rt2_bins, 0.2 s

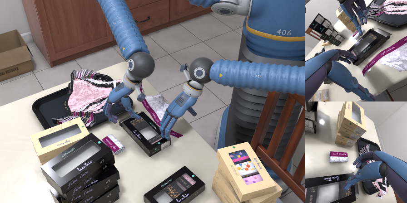R 631 -533 81, -2 17 -98, 17 -97 -17, 70, tips 15 0 143, 24 85 142, 6 85 142, -9 31 70. L 599 -345 60, -13 7 -99, -76 64 14, 116, tips 15 27 139, 23 -111 142, 6 -111 142, -10 -112 137. Camera 1513 -198 1016, -71 -19 -68, -24 97 -2

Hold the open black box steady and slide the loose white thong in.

0 140 126 127 114 124 176 103 128 128 128 128 128 128 128 128 128 128 128 128 128 128 128 128 128 128 0 128 128 128 128 128 128 128 128 128 128 128 128
